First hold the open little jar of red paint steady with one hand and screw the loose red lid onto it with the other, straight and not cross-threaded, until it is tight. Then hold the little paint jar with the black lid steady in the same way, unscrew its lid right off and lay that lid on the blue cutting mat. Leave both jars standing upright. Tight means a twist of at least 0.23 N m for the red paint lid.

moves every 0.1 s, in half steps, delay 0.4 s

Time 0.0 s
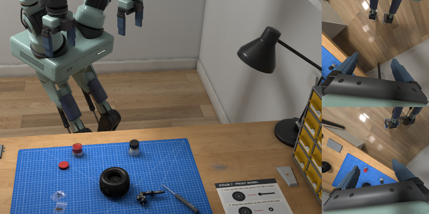C534 R418681595500600500557500582094e370614652 L474688655500600500557500582094e461619728

hold
R501502489500494500500 L493504487497494505500
R504506472500484500500 L485508469493482512500
R506512453500474500500 L475514450489472519500
R508518440500466500500 L470518438487466523500
R509522434500462500500 L466524433486464524500
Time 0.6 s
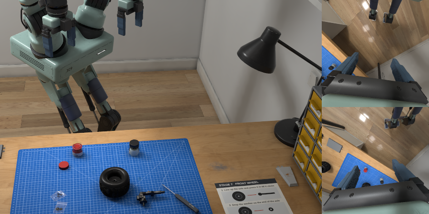C534 R418681595500600500557500582094e370614652 L474688655500600500557500582094e461619728

R509526434500462500500 L464526432485462526500
R509528434500462500500 L463530431485462526500
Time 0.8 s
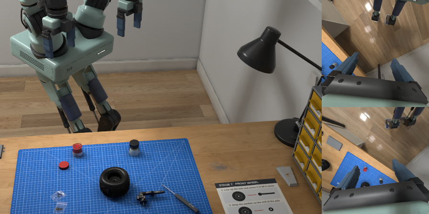C534 R419682593500600500552500585094e371615651 L472688652496600498552504585094e461619727

R508530436500462500500 L465530428485462526500
R510534437498462499500 L463532427485464524500
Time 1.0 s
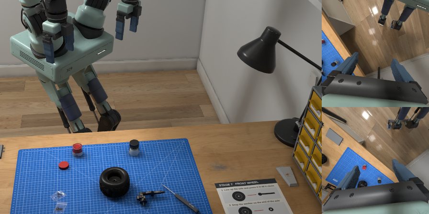C534 R419683587500600500543500590094e373616647 L470690647489599493542511590094e462620724

R510536437498462499500 L464536425485464524500
R510538437498462499500 L462538424486464524500
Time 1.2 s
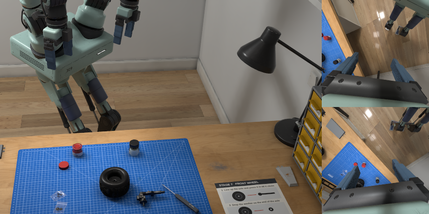C534 R420686581500600500532500595094e376617643 L467693641483598487530518594094e462621721

R507540438500462500500 L464540425485464526500
R508542440500462500500 L462542424485464526500
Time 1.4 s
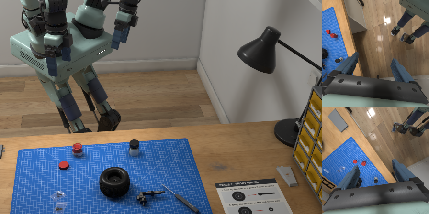C534 R421688576500600501521499598094e379619639 L463695634477595481518524596094e463623718

R507544442500462500500 L464544425485462524500
R509546443498462499500 L463544422486462524500
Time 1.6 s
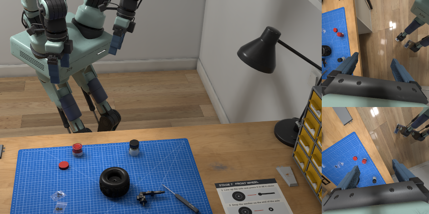C534 R422691570500600500509500600094e382621634 L460698628473593474505529596094e463624715

R509548443498462499462 L465544423486462524472
R509548446498462499500 L465546423485464526500
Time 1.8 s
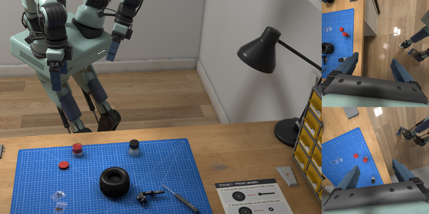C534 R423695565500600501497499600094e385624630 L457702621469589467492532594094e464626712

R508548448500462500500 L467548424484464525500
R507550451500462500500 L467550424485464524500
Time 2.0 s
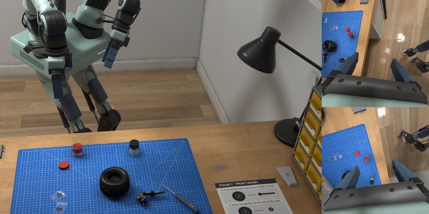C534 R423699560500600501486499599094e388628626 L454706614467585459479535591094e464629708

R507552451499462502500 L468550425485464524500
R506552453498460499500 L470550426486464524500
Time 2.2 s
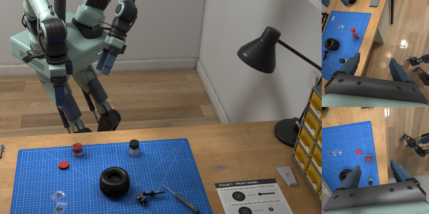C534 R424703555500600500474500597070e390631622 L450710607465581452466537586070e465631704

R506552456498460499500 L474550428485462526500
R504552459498462499500 L474548428484462525500
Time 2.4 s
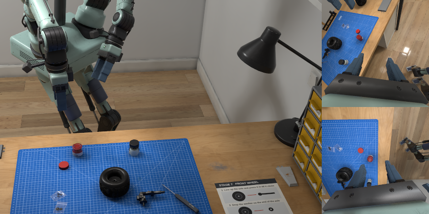C534 R425707550500600501463500593056e392636618 L447714600465575444454537580066e466635701

R505552462500462500500 L475548429485464524500
R506552464500462500500 L477548430485464524500
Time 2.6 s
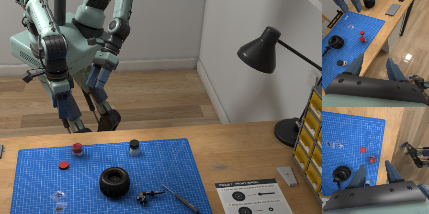C534 R425712546500600501452499588056e394640614 L444719594466570438442537573066e466639696

R505552466500462500500 L480548434486464524500
R503552470500462500500 L483548436484462525500
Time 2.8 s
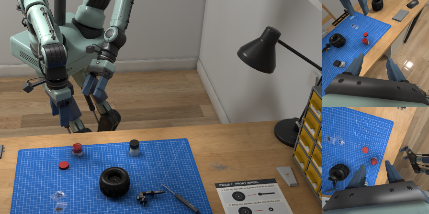C534 R426717542500600500442500581056e395645610 L442723587468565431432535564066e468644692

R504550472498462499500 L485546437484462525500
R505550475498462499500 L488544439484462525500
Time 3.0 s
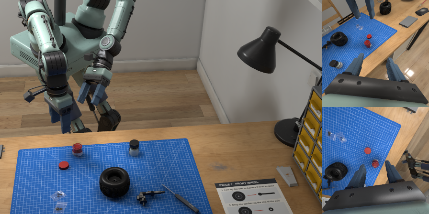C534 R426721539500600500432500574056e396650607 L440728581472560425423532555066e470651688

R503550479498462499500 L491542442485464524500
R503548483500462500500 L493542446485464524500
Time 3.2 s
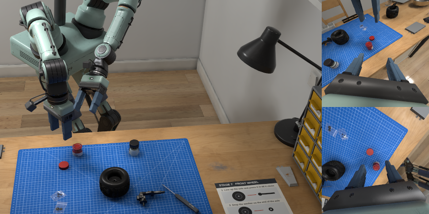C534 R427726536500600501424500565056e398656604 L438732575476555420415528544066e472660685

R502546485500462500500 L497542448484464525500
R501544489500462500500 L501540453484464525500
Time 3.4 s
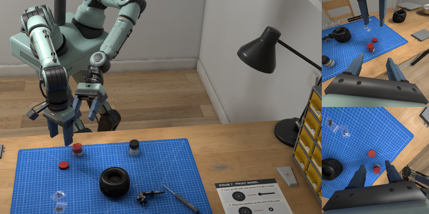C534 R427730533500600500417500556056e399661602 L437736570482549415408523533066e474671682

R502542492500464500500 L504536456486464524500
R500532496500472500500 L503526470490472517500
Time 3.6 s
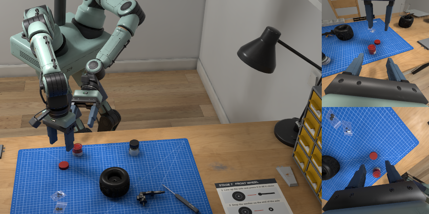C534 R427735531500600500411500546056e399665601 L436740565488545411404517521066e474681679

R501518498 L500514484
L501506494496494503500
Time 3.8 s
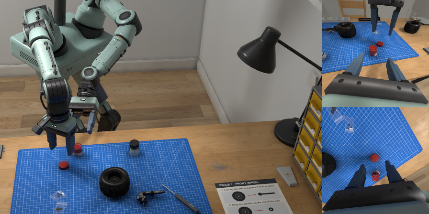C534 R427739530500600500406500535056e400670600 L436744560495540408401510510066e471691677

hold
hold
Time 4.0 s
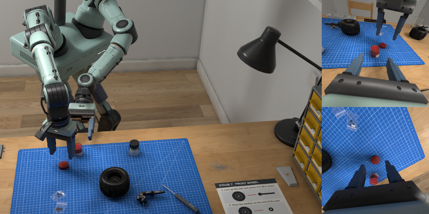C534 R428742530500600501403500524056e401673599 L436747556502536407400503499066e468700675

R500502500 L499500497
R500518500 L501506482
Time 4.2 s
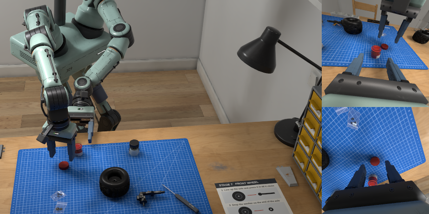C534 R428744529500600501402500520056e401675598 L436748555505535406400500494066e464704674

R500534500 L502514463
R500546500 L503516449
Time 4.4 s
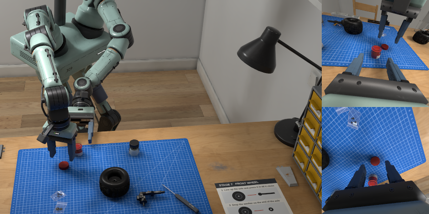C534 R428744530500600500402500520056e401675598 L436748555506534406400500494066e464704674

R501544498 L504514447
R501536498 L503508458
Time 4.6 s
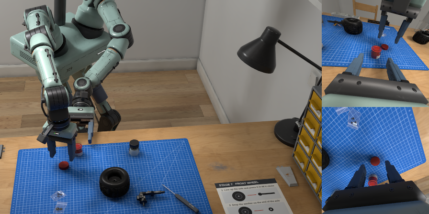C534 R428744529500600500402500520056e401675598 L436748555506534406400500494066e464704674

R500524500 L502504471
R500512500 L502500485
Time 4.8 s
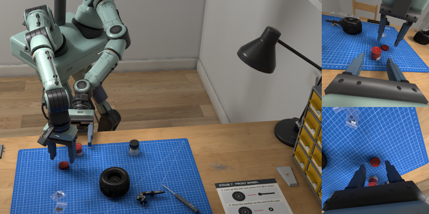C534 R428747530500600501402500520056e401676598 L437750551506534406400500494066e461705673

hold
hold
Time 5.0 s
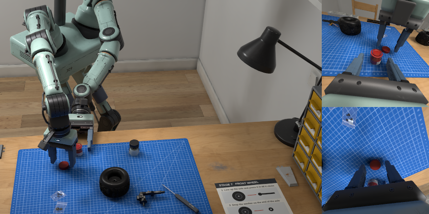C534 R428751529500600501402500520056e401678598 L437751546505534406400500494066e454707670

R500500500500498500492 L498500499500500500492
R500500500
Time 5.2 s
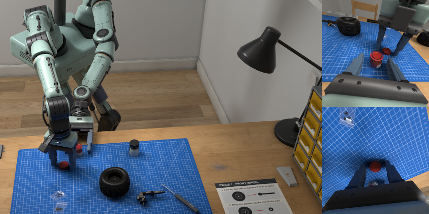C534 R428753529500600501402500520056e401680598 L437751544505534406400500494066e448708669

R500500500500500500492 L498500499500500500492
hold
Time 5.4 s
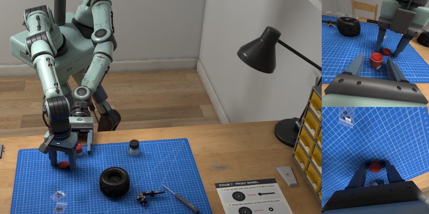C534 R428754529500600500402500520056e401680598 L437751543506534406400500494066e447708669

R500500500500500500492 L502502501500500500492
hold
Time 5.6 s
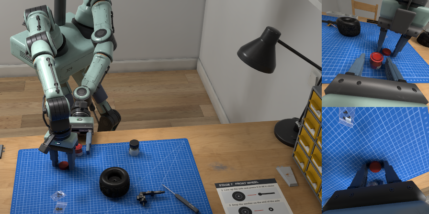C534 R428754529500600500402500520048e401680598 L437751543506534406400500494058e446708669

R500500500500500500492 L500500500500500500492
hold
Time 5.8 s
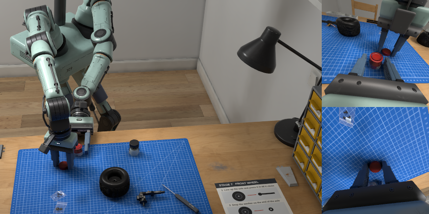C534 R428754529500600500402500520040e401680598 L437751543506534406400500494050e446708669

R500500500500500500492 L500500500500500500492
L500500500
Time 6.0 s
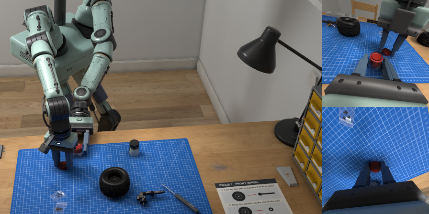C534 R428754529500600500402500520032e401680598 L437751543506534406400500494042e446708669

R500496500 L500500500500500500492
R501474503500492500500
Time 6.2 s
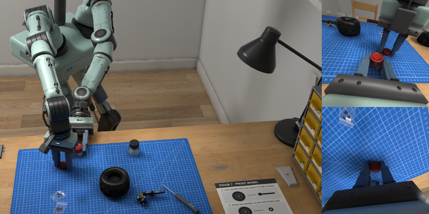C534 R428754529500600500402500520032e401680598 L437751543506534406400500494034e446708669

R505446507500484500500 L500500500
R513418518498472499500
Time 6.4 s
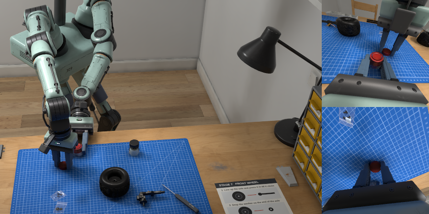C534 R428754529500600500402500520031e401680598 L437751543506534406400500494033e446708669

R519410531500464500500
R525422546500458500500
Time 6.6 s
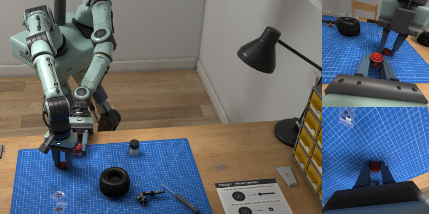C534 R428753529500600501402500520031e401680598 L437751543505534406400500494033e446708669

R531444556502456501500
R532474559500456500500
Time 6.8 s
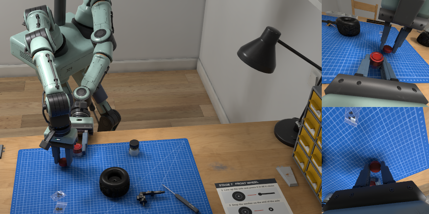C534 R428748530500600500401500514031e401677598 L437751543505534406400500494033e446708669

R531498556500456500500
R524522543500458500500
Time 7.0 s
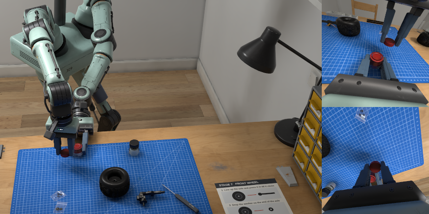C534 R430740533500600500400500502031e400669600 L437751543505534406400500494033e446708669

R516532529500462500500
R508528514500474500500
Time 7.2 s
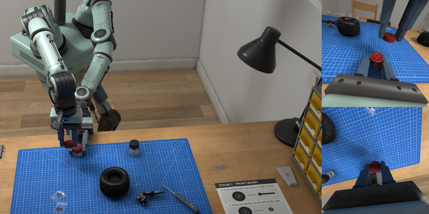C534 R433735538500600500401500489031e399662602 L437751543505534406400500494033e446708669

hold
hold
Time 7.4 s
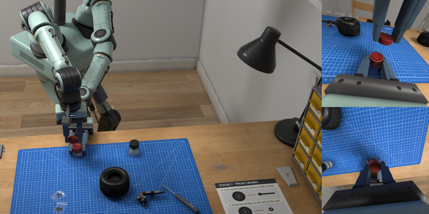C534 R435736543500600500403500476031e398656604 L437751543505534406400500494033e446708669

hold
R498504499
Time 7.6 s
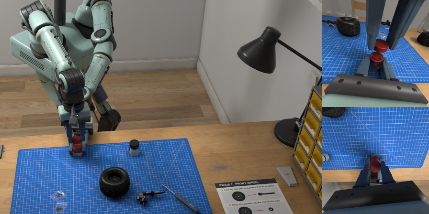C534 R437739545500600500406500465031e398655605 L437751543505534406400500494033e446708669

R498510499
R498516499
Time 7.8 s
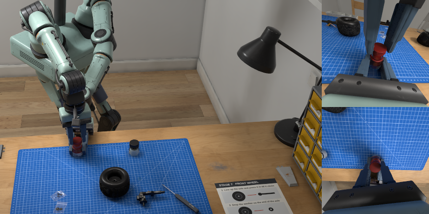C534 R437740546500600500408500461031e398656605 L437751543505534406400500494033e446708669

R500516500
R500514500
R500512500500504500500
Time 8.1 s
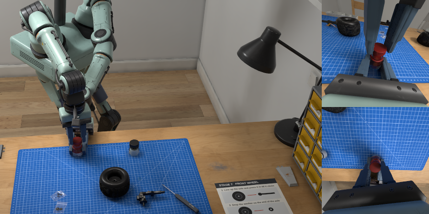C534 R437740546500600500408500462031e398656604 L437751543505534406400500494033e446708669

R500508500500524500500
R500506500500552500500
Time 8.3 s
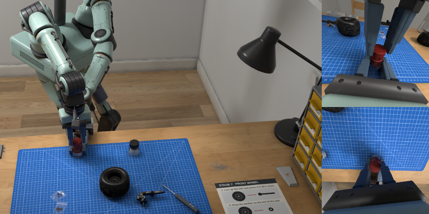C534 R437741546500600500408500462031e398656604 L437751543505534406400500494033e446708669

R500506500500586500500
R500506500500612500500
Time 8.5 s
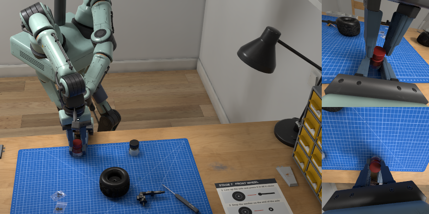C534 R437743545500600500408500462031e398657604 L437751543506534406400500494033e446708669

R500506500499628502500
R500506500499634502500
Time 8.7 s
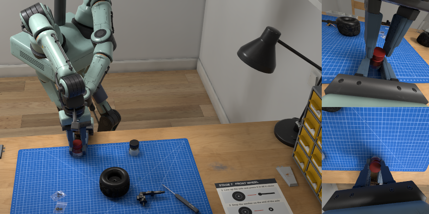C534 R437743546500600500406500465031e398657604 L437751543505534406400500494033e446709669

R500506500500636500500
R500506500500636500500
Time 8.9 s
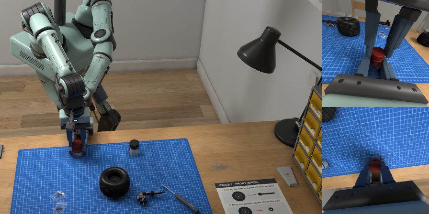C534 R437743546501600500401501487031e399657604 L437751543505534406400500494033e446709669

R500506500502636501500
R500506500502636501500
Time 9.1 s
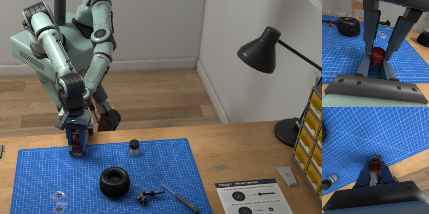C534 R437743546501600500403501524031e400656605 L437751543505534406400500494033e446709669

R500506500501636503500
R500506500499636502500
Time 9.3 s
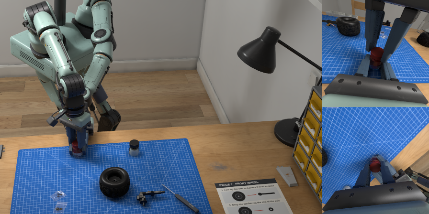C534 R437743546501600500420501560031e402656606 L437751543505534406400500494033e446709669

R500506500499634502500
R500504500500636500500
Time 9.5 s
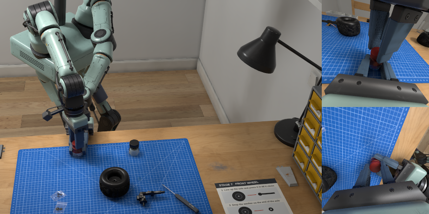C534 R437743546501600500451500587031e403655606 L437751543505534406400500494033e446709669

R500506500500636500500
R500506500502636501500
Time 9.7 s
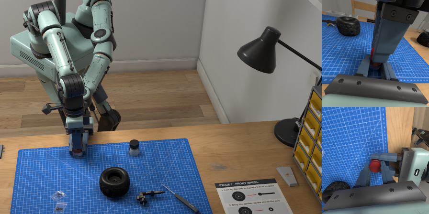C534 R437743545501600500490500599031e405655607 L437751543505534406400500494033e446708669

R500504500502636501500
R500504500502636501500
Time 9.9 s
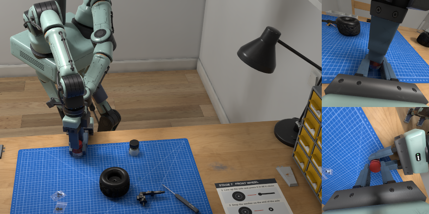C534 R437743546500600500530500595031e407655608 L437751543505534406400500494033e446709669

R500504500499636502500
R500504500499634502500
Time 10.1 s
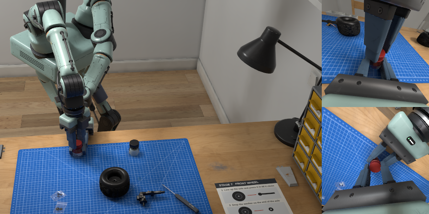C534 R437743546501600500565500576031e409655608 L437751543505534406400500494033e446708669

R500504500499634502500
R500504500500636500500
